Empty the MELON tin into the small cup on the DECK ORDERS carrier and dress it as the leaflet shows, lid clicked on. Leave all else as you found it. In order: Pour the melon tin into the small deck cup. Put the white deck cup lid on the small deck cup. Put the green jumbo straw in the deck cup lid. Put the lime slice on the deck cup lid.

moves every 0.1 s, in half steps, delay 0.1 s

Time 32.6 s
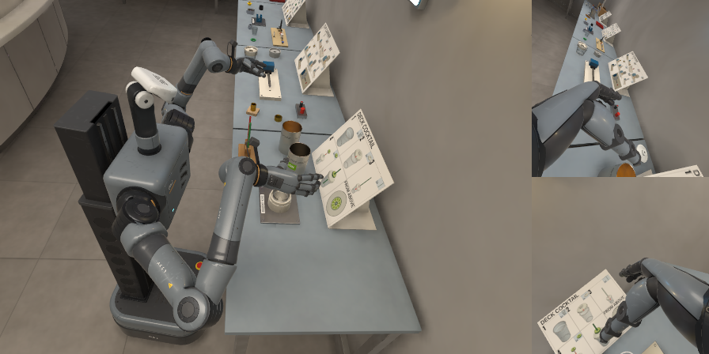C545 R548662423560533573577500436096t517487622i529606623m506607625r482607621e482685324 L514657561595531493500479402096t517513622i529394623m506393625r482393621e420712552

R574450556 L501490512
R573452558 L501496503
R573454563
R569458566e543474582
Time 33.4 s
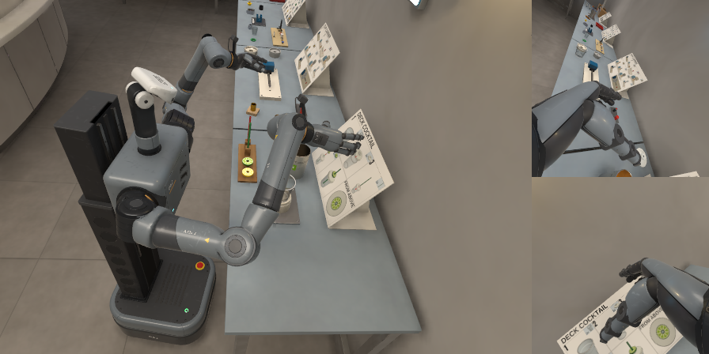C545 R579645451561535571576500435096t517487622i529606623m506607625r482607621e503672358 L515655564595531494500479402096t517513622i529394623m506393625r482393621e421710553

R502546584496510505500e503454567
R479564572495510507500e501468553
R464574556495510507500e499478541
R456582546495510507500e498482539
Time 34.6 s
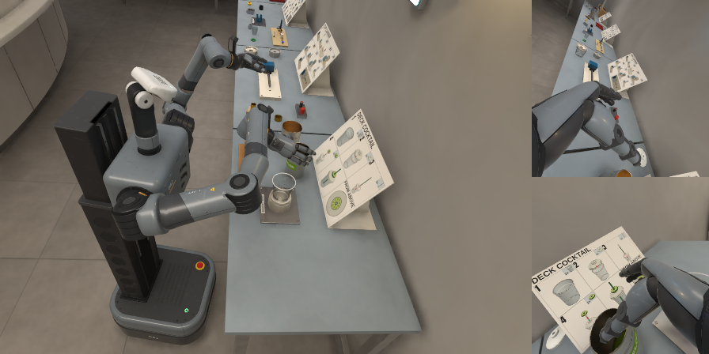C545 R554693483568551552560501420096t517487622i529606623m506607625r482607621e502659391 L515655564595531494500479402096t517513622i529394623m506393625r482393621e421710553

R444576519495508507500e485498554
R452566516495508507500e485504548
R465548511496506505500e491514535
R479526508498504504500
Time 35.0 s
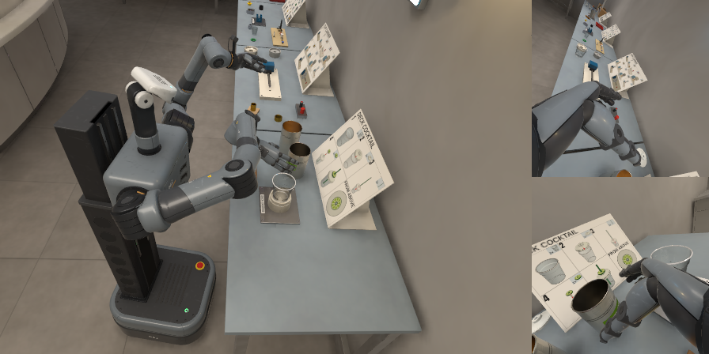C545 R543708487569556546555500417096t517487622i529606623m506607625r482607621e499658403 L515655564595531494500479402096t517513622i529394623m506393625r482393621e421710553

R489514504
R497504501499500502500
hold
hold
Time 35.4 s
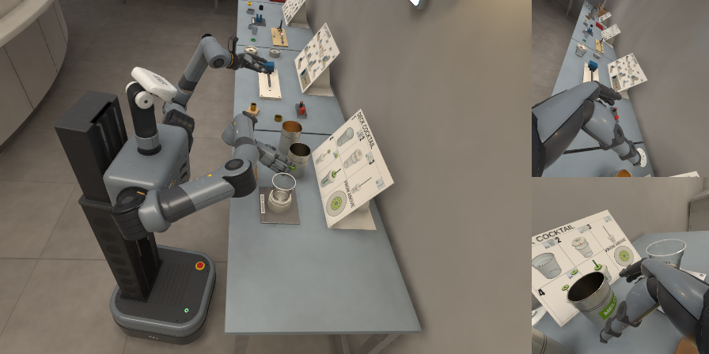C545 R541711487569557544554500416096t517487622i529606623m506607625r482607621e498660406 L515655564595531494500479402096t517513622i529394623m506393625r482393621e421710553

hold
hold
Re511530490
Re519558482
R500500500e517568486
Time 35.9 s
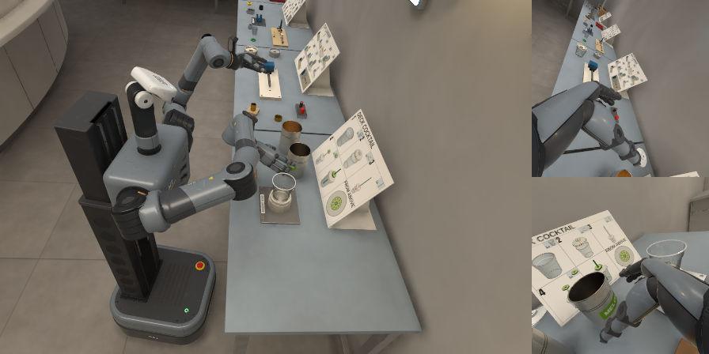C545 R541711487569558544554500416096t517487622i529606623m506607625r482607621e499662405 L515655564595531494500479402096t517513622i529394623m506393625r482393621e421710553

Re512566488
Re508568491
R499498502e504570491 Le502502501
R505502502e502544495
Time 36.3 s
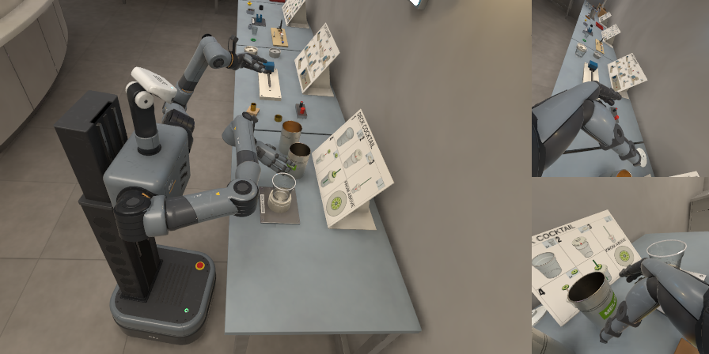C545 R541711487569558544554500416096t517487622i529606623m506607625r482607621e502677402 L515655564595531494500479402096t517513622i529394623m506393625r482393621e421710553

R515510505e498508504
R533518510e499484508
R546526514e495474515
R550530515e493476521
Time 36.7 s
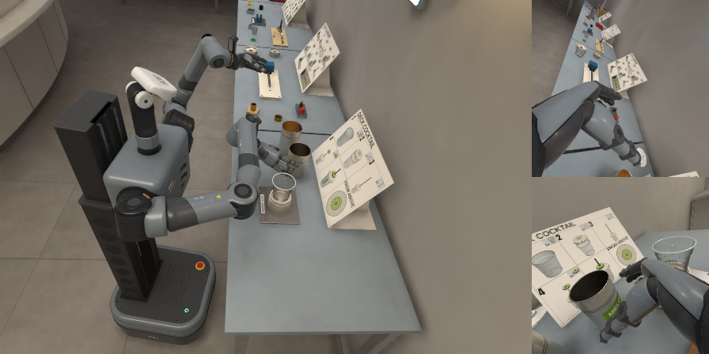C545 R546714489569558544554500416096t517487622i529606623m506607625r482607621e502681403 L515655564595531494500479402096t517513622i529394623m506393625r482393621e421710553

R545528517e490482524
R538528519e488488527
R533526519e489502526
R527520518t500506502i499494501m500494500r501494500e494520519
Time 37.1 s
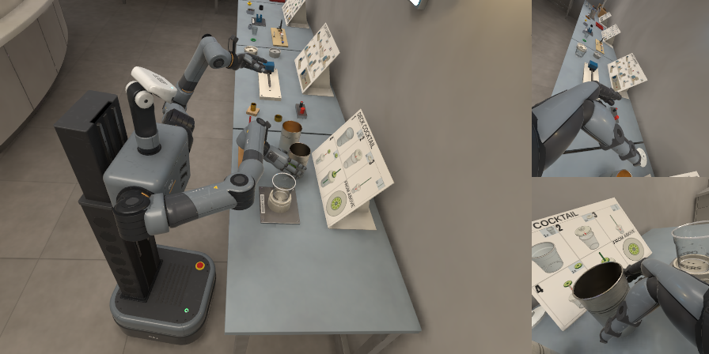C545 R555720493569557544554500416096t517487622i529606623m506607625r482607621e500677408 L515656564595531494500479402096t517513622i529394623m506393625r482393621e421710553

R519514513t500511502i499489501m500488500r501488500e495522511
R509508504t500512501i499491501m500488500r501488500e499514502
R504504502t500498499i500502500m500488500r501489500
Rt500507502i500495501m500500501r500498500
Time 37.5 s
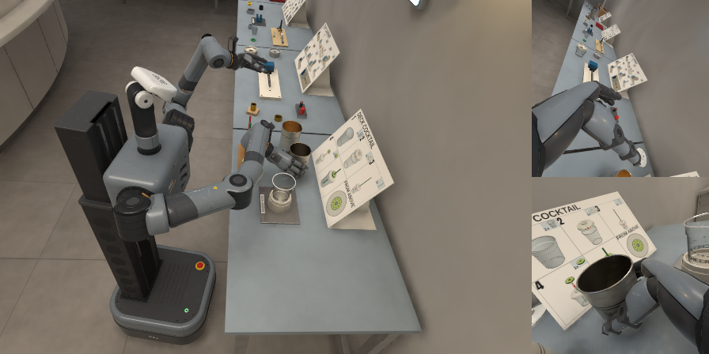C545 R559723495569558544554500416084t517496623i528597625m506596625r483594621e498680411 L515655564595531494500479402096t517513622i529394623m506393625r482393621e421710553

Rt500525503i499485502m500498500
Rt502544500i498477501m500494500r500502500
R501500498t502543498i498478501m500489499
Rt502542497i498477501m500487500r500498500
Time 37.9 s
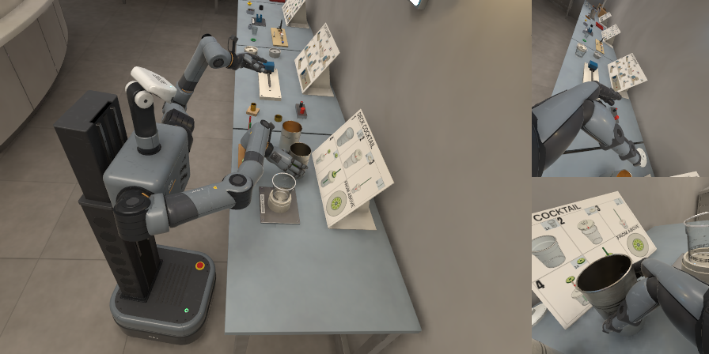C545 R559723496569557545554500416080t517499625i528595625m506596625r483594621e498681411 L515655564595531494500479402096t517513622i529394623m506393625r482393621e421710553

R501492498
R501478498e502480501
R495456498501500503500r500494500e502460496
R485434495505500509500e502438486
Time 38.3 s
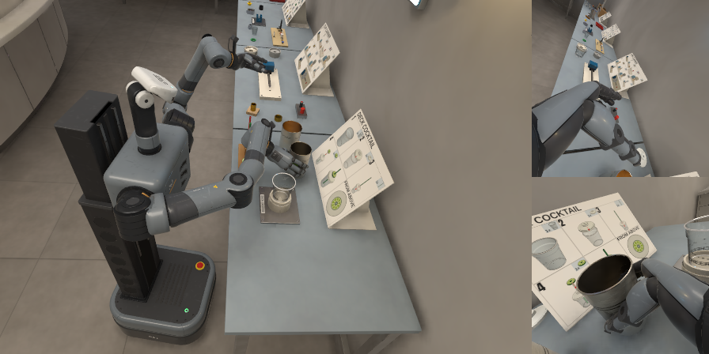C545 R559720495568558544554500416080t514499624i528595625m506597625r483594621e498679411 L515656564595531494500479402096t517513622i529394623m506393625r482393621e421710553

R466422487510500517500e504424476
R445420480513500525500t506541497m500487499r500494500e506428461
R428430475514500528500
R421440472514498528500
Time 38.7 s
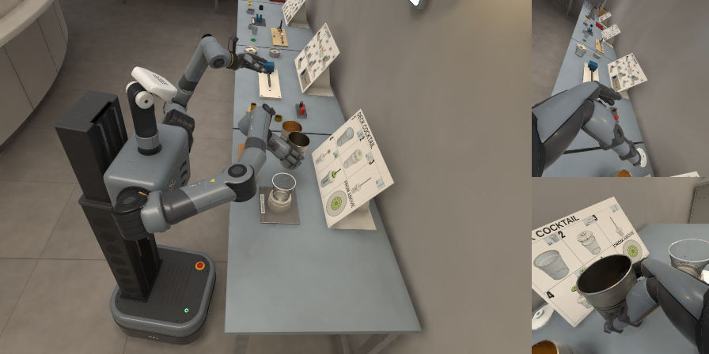C545 R550705493560563549553515417080t515499624i528595625m506596625r483593621e499665406 L515656564595531494500479402096t517513622i529394623m506393625r482393621e421710553

R419448466514498528500e505458448
R416454463513500530500e496438450
R414460458513500530500e493440447
R414468451513500530500e498466440
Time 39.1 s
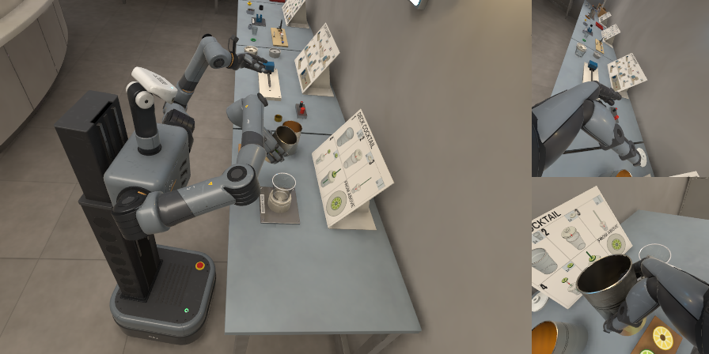C545 R532695486546569557548534419080t516499624i528595625m506596625r483593621e500655395 L515655564595531493500479402096t517513622i529394623m506393625r482393621e421710553

R418478442515500531500t506541497e506494431
R427488433515500531500e511516424
R447502426514500528500
R469514427511500525500
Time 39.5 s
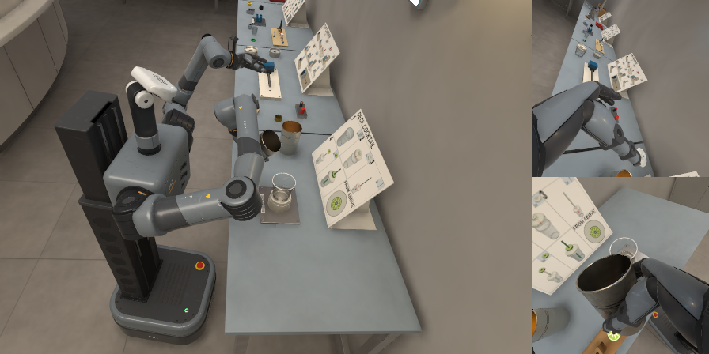C545 R515691473531570564539552424080t517499624i528595625m506596625r483592621e501652380 L515655564595531493500479402096t517513622i529394623m506393625r482393621e421710553

R485518441509500519500t504541497r500496501
R495514463505500513500
R499508482r500495501
hold
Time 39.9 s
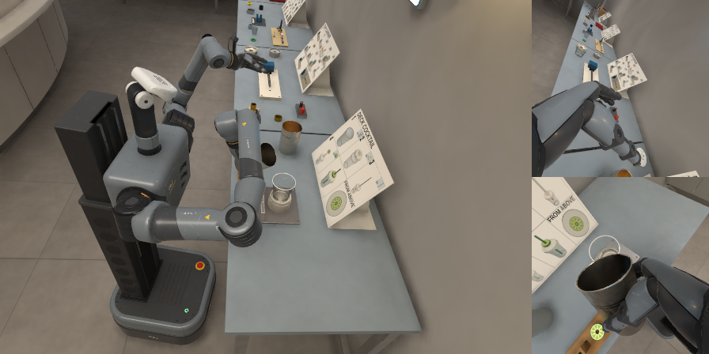C545 R511694462523569568532561428080t517499624i528595625m506596625r483592621e502659366 L515655563595531494500479402096t517513622i529394623m506393625r482393621e421710553

R498500499499500502500
hold
hold
R503496497504500506500
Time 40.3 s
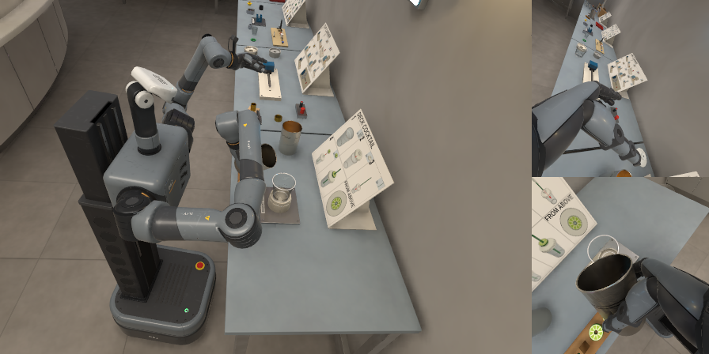C545 R511695462522570568532561427080t517499624i528595625m506596625r483592621e502660365 L515655564595531494500479402096t517513622i529394623m506393625r482393621e421710553

R511494496508500512500
R517490492511500520500
R520488489514500528500
R518486488517500531500
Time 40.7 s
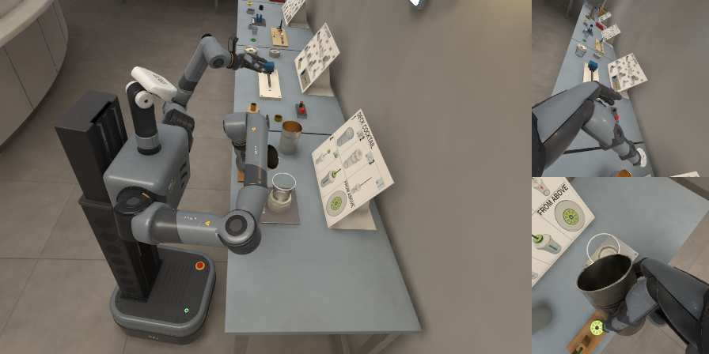C545 R514693461514568572524568431080t517499624i528595625m506596625r483592621e502663362 L515655564595531494500479402096t517513622i529394623m506393625r482393621e421710553

R515486491517500531500
R511486494516500529500
R509488495512500523500
R509490495509500519500t502542496i498476500r500495500
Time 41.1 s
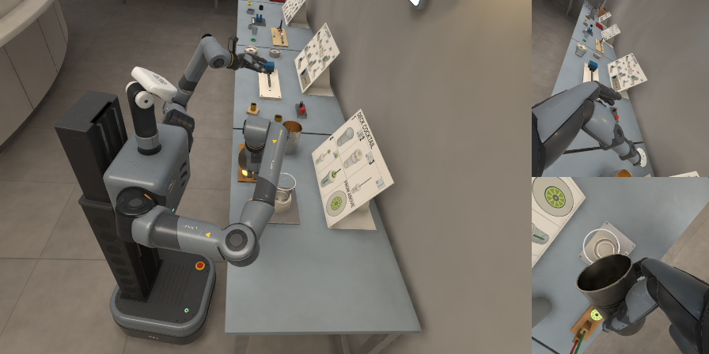C545 R516691460500560580507580440080t517499624i528595625m506596625r483592621e503670358 L515655564595531494500479402096t517513622i529394623m506393625r482393621e421710553

R506492496510500517500
R506490496509500515500
R507490494509500515500
R506490496509500515500
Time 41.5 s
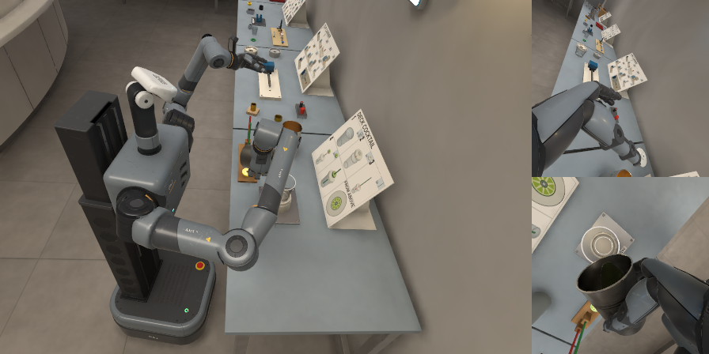C545 R518689459493555583497584445079t516500624i528595625m506596625r483592621e503674357 L515655564595531494500479402096t517513622i529394623m506393625r482393621e421710553

R506492496507500514500
R506492496507498514500
R506490496509498515500
R509490495508500517500
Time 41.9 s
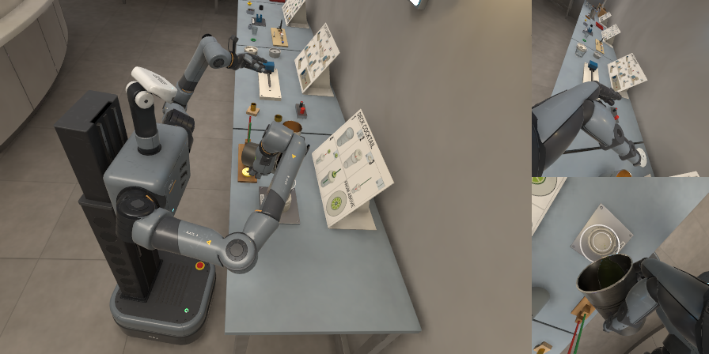C545 R519687458486548586488586450079t516500624i528595625m506596625r483592621e503677356 L515655564595531494500479402096t517513622i529394623m506393625r482393621e421710553

R509492495508500517500
R507492494508500517500
R509490495508500517500
R511488494511500520500
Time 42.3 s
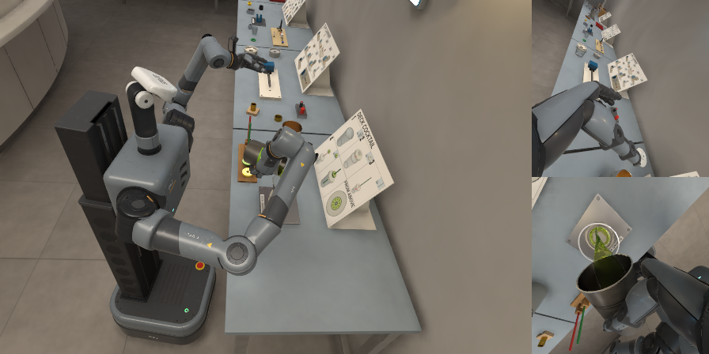C545 R521685458481541589477586455079t516500624i528595625m506596625r483592621e503680356 L515655564595531494500479402096t517513622i529394623m506393625r482393621e421710553

R515486491513500525500
R517484490516500529500
R517484490517500531500
R517488490514500528500
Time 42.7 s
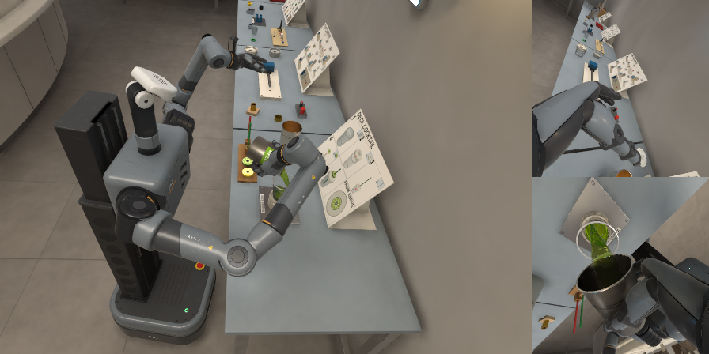C545 R524682456474527593460584464079t516499624i528595625m506596625r483592621e503685357 L515655564595531494500479402096t517513622i529394623m506393625r482393621e421710553

R512492492509500519500
R506494496507500510500
hold
hold
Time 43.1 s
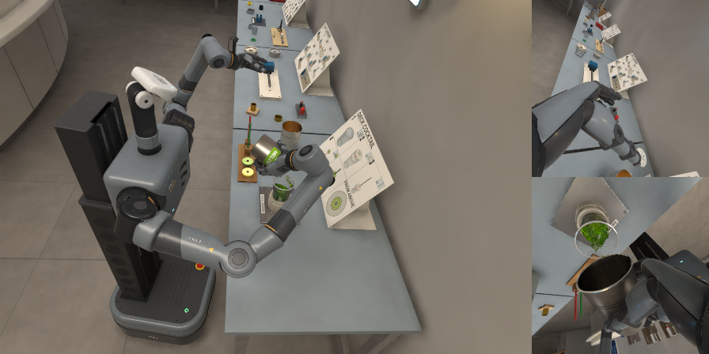C545 R526680455471518594450581469079t517499624i528595625m506596625r483592621e503689358 L515655564595531494500479402096t517513622i529394623m506393625r482393621e421710553

hold
hold
hold
hold
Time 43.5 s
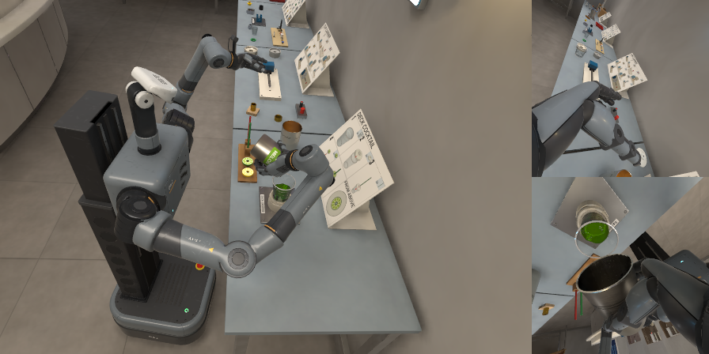C545 R526680455471518594450581470079t517499624i528595625m506596625r483592621e503689358 L515655564595531494500479402096t517513622i529394623m506393625r482393621e421710553

hold
hold
hold
hold
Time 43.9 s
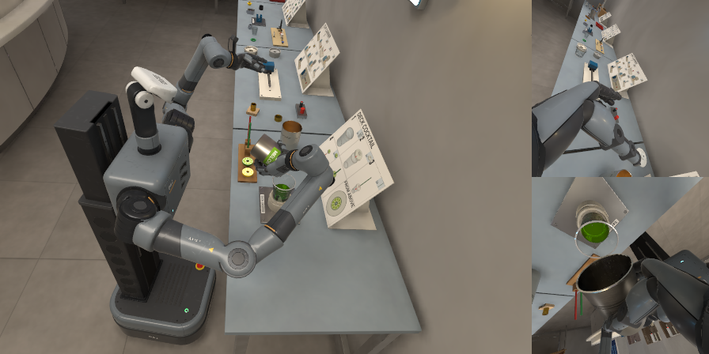C545 R526680455471518594450581470079t516499624i528595625m506596625r483592621e503689358 L515655564595531494500479402096t517513622i529394623m506393625r482393621e421710553

hold
hold
hold
hold
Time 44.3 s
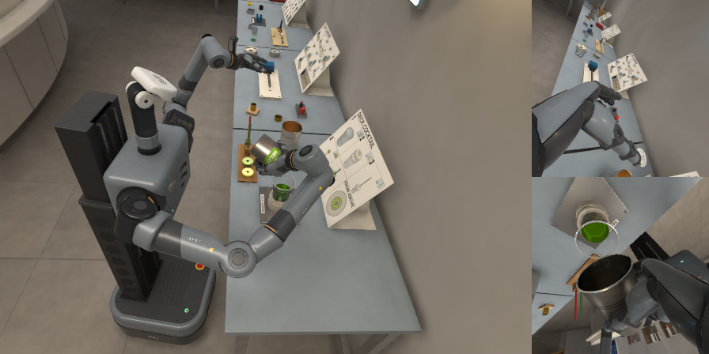C545 R526680455471518594450581470079t517499624i528595625m506596625r483592621e503689358 L515655564595531494500479402096t517513622i529394623m506393625r482393621e421710553

hold
hold
R494504504495500491500
R487508505490500483500
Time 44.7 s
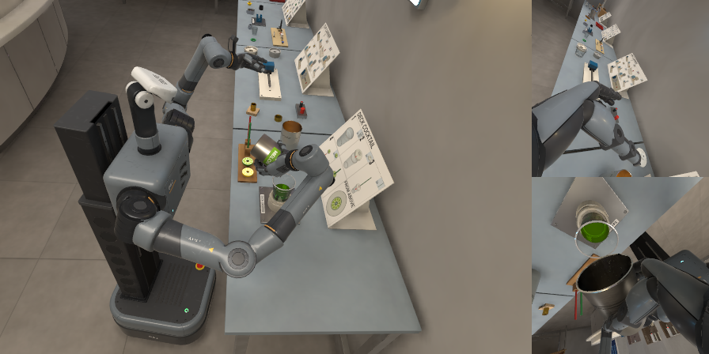C545 R526680455471518594451581469079t517499624i528595625m506596625r483592621e503689358 L515655564595531494500479402096t517513622i529394623m506393625r482393621e421710553

R482510507487500475500
R478512510483500469500
R480514511482500466500
R481516509484502467500
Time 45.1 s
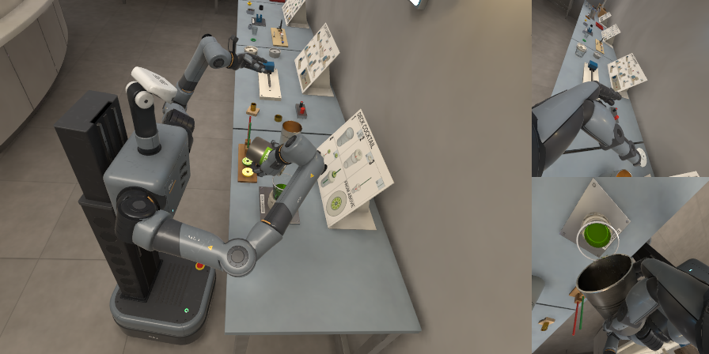C545 R523683457477534591468586460079t516499624i528595625m506596625r483592621e503684357 L515655564595531494500479402096t517513622i529394623m506393625r482393621e421710553

R481516509484500467500
R482514507482500466500
R482514507481500468500
R483514508483500469500
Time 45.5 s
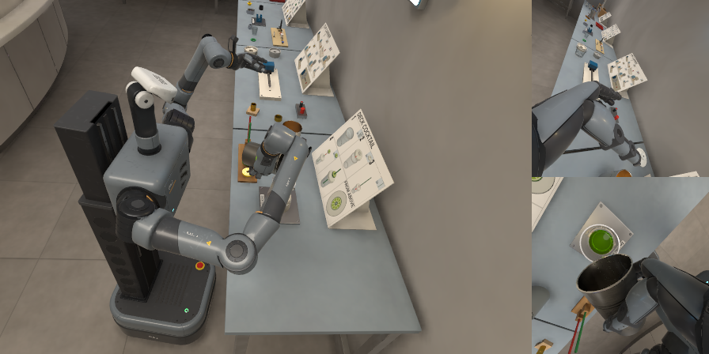C545 R519688459488550586490586449079t516499624i528595625m506596625r483592621e503678356 L515655564595531494500479402096t517513622i529394623m506393625r482393621e421710553

R484514506484500467500
R484514506482500466500
R485510509482500466500
R486506518484500467500
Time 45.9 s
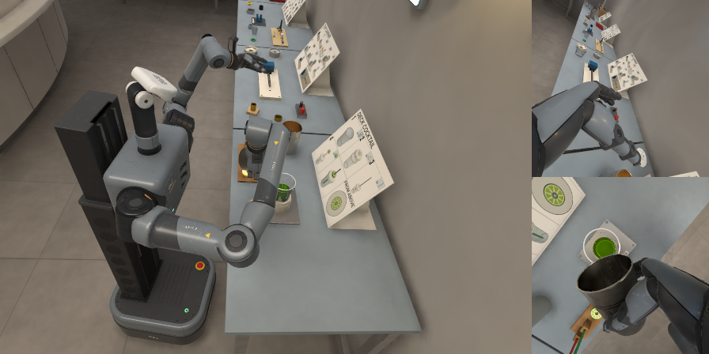C545 R516691460501562579511578439079t516499624i528595625m506596625r483592621e502670357 L515655564595531494500479402096t517513622i529394623m506393625r482393621e421710553

R492492542485498469500
R505480568486496468500
R527486577486496468500
R545500572486496468500
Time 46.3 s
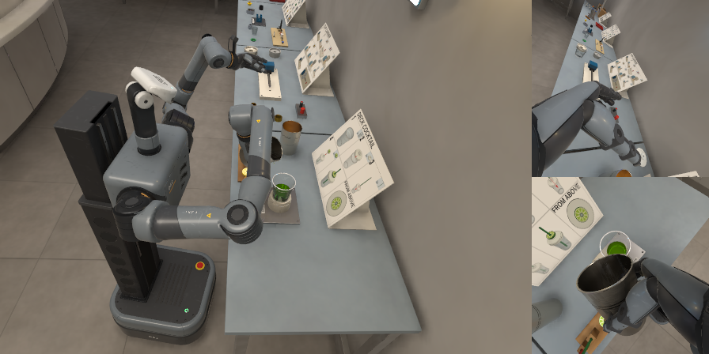C545 R517690471516568572530566431079t516499624i528595625m506596625r483592621e503660368 L515655564595531494500479402096t517513622i529394623m506393625r482393621e421710553

R560514562487494466500
R567522551487494464500
R570530544487496466500
R570536540487496466500
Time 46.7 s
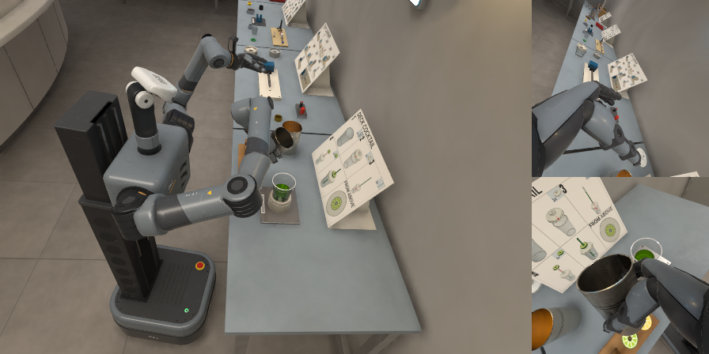C545 R530693484531569565547548426079t516499624i528595625m506596625r483592621e502654384 L515655564595531494500479402096t517513622i529394623m506393625r482393621e421710553

R570542535487494466500
R569546532487494464500
R569550528487496464500
R566556525487496466500
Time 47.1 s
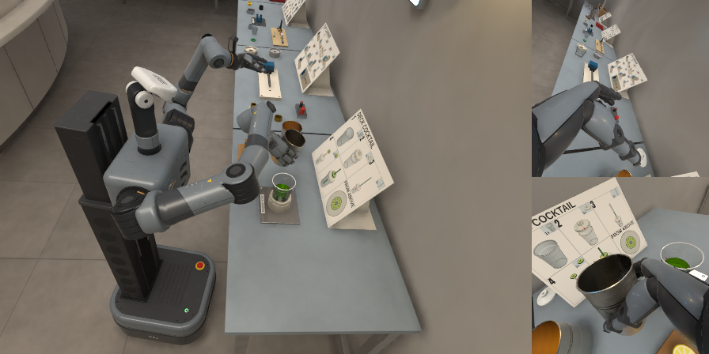C545 R546703491546566559560526424079t516499624i528594625m506596625r483592621e500654395 L515655564595531494500479402096t517513622i529394623m506393625r482393621e421710553

R557564520487494466500
R546570516488494468500e495540541
R527564508493496477500e500544530
R511550500497500488500t504543496i498476500e502538516
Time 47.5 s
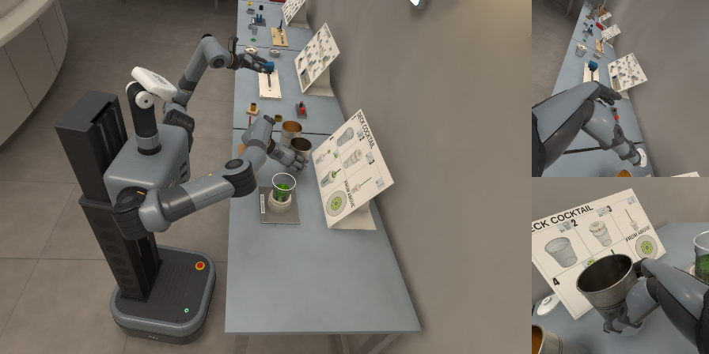C545 R558717496559559555567503426079t516499624i528594625m506596625r483592621e498661406 L515656564595531494500479402096t517513622i529394623m506393625r482393621e421710553

R503534497e504532506
R498522499t503533499i499482501m500491500r500496500e503522497
Rt501511501i500494501m500497500r500499500e503514497
Rt499500500i500501500m500501500r500501500
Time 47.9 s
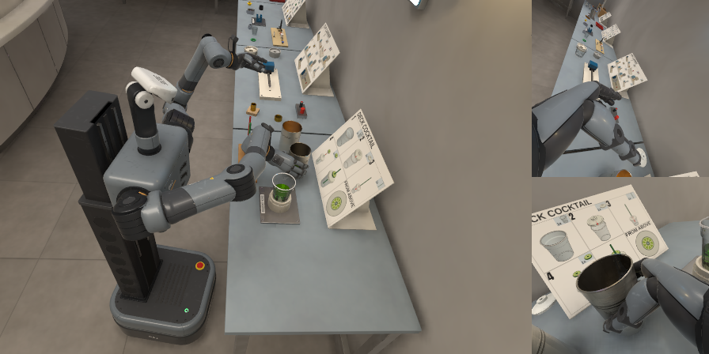C545 R559723496561557555567500425080t517499624i528595625m506596625r483592621e499667408 L515655564595531494500479402096t517513622i529394623m506393625r482393621e421710553

Rt499499500i500501500m500501500r500502500
Rt499499500i500501500m500502500r500502500
Rt499499500i500501500m500502500r500503500
R500502500t500495499i500505500m500506500r499507500
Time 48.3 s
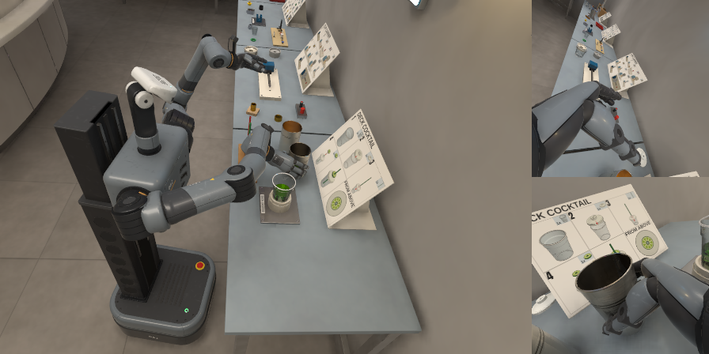C545 R558723496561558554567500425085t516496624i528598624m506598624r483594621e499668408 L515655564595531494500479402096t517513622i529394623m506393625r482393621e421710553

Rt501492498i501506500m500509500r499509500
Ri501505499m500507500
Rt501495499i501505498r499506500
hold
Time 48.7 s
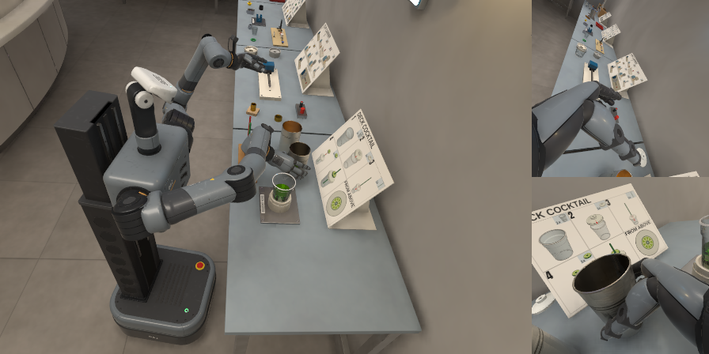C545 R558724496561558554567500425096t517489622i529604624m506607625r482604621e499668408 L515655564595531494500479402096t517513622i529394623m506393625r482393621e421710553

Ri501505498
Ri501505498
Ri501505498
Ri500502499
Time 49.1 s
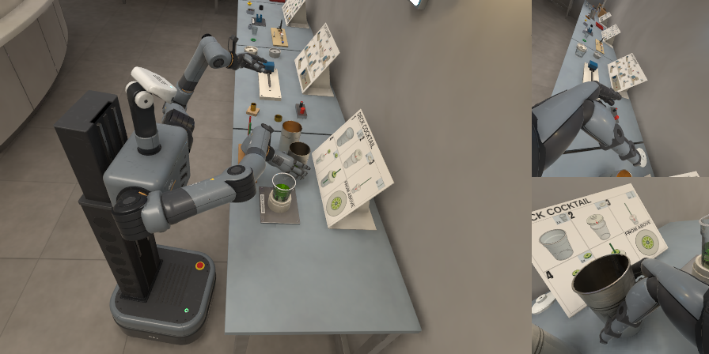C545 R558724496561558555567500425096t517487622i529606623m506607625r482607621e499668408 L515655564595531494500479402096t517513622i529394623m506393625r482393621e421710553

Ri500501500
Ri500500501
hold
hold
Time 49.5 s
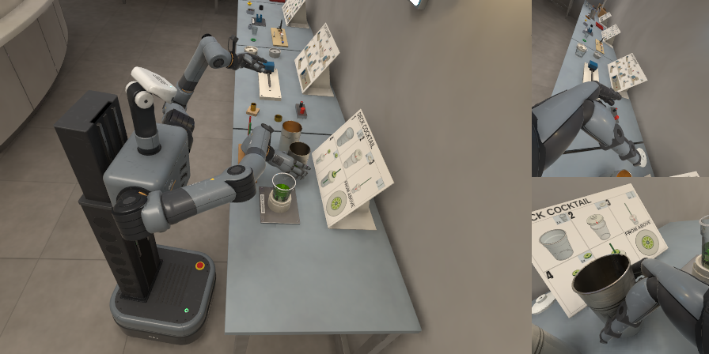C545 R558724496561558554567500425096t517487622i529606623m506607625r482607621e499668408 L515655564595531494500479402096t517513622i529394623m506393625r482393621e421710553

hold
Rt501501500
R497494497 L504498500502504501500
R490484493 L512496497505508504500
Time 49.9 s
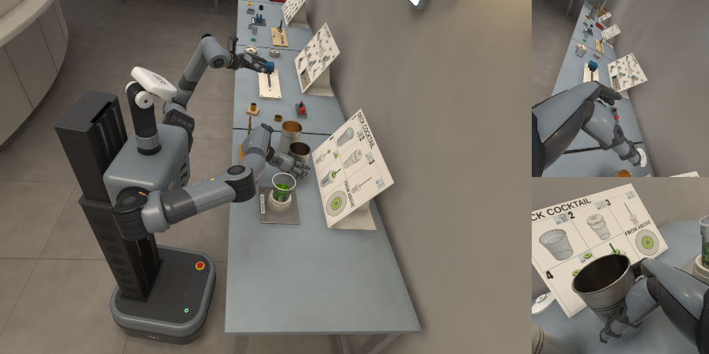C545 R558723496561558554567500425096t517488622i529605624m506607625r482607621e499668408 L515655564595531493500479402096t517513622i529394623m506393625r482393621e421710553

R478466486t500499500 L521494496507512505500
R468448477 L526494496508516506500
R462434472 L527492494510518507500
R465426471 L527492494509516508500
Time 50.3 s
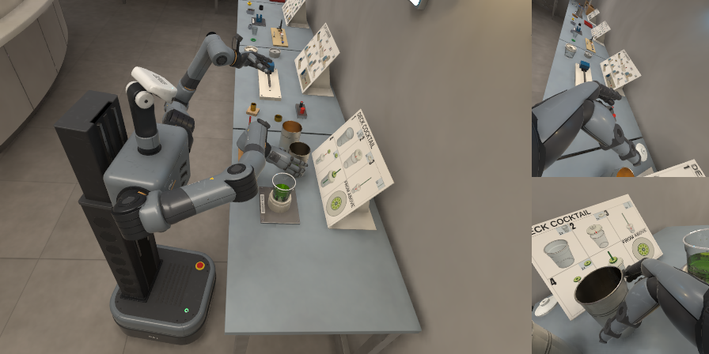C545 R553715492561558555567500425096t517487622i529604624m506607625r482607621e500663404 L520655563592536486491484402096t517513622i529394623m506393625r482393621e423708554

R473416466 L528492495508516508500
R483406464 L528494495508518506500
R489408451500496500500 L528494495510518507500
R492418433500492500500 L528492495510516507500
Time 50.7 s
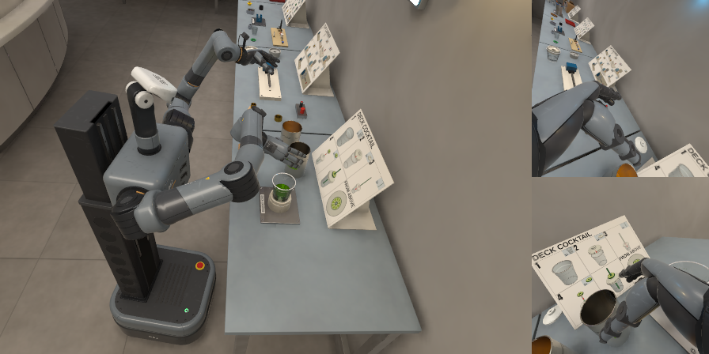C545 R548696485561558555567500426096t517487622i529604624m506607625r482607621e499652395 L526654562587542476479490403096t517513622i529394623m506393625r482393621e425704556

R495436412500488500500 L529490493510516507500
R494454399500484500500 L530492491509516508500
R495468393500484500500 L529492493509516508500
R494472395499482502500 L528492495508518506500
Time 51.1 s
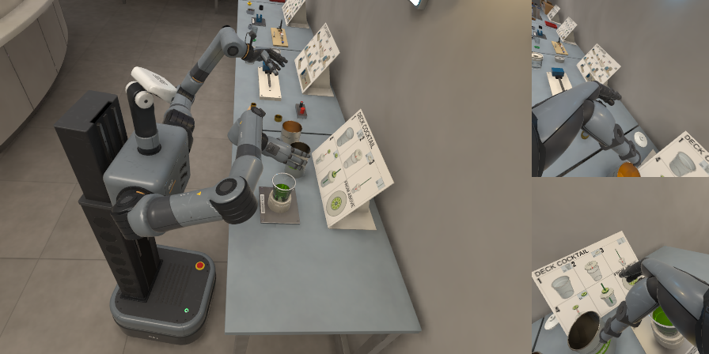C545 R546684466555557561574500433096t517487622i529604624m506607625r482607621e497644372 L532652560581550469468495406096t517513622i529394623m506393625r482393621e429699558

R493476392499482502500 L528494495508518506500
R494482390500482500500 L528494495510516507500
R494490390500482500500 L527492494508514506500
R494496390500482500500 L519494495507512505500
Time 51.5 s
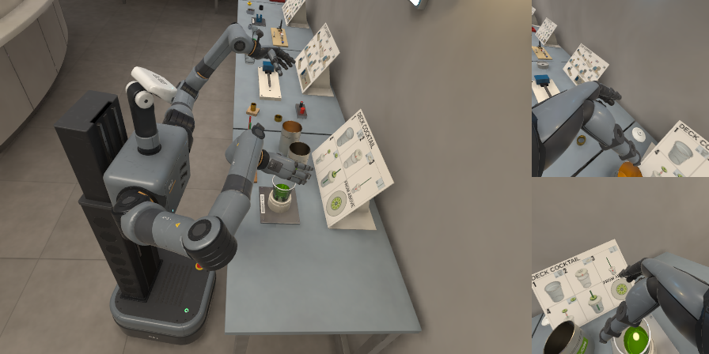C545 R544679442546557568582500443096t517487622i529604624m506607625r482607621e487645342 L538651559574556463456499410096t517513622i529394623m506393625r482393621e433694560

R494500390500482500500 L512498497505508504500
R493506392499484502500 L504498500
R494510390499482502500
R496510391501482503500
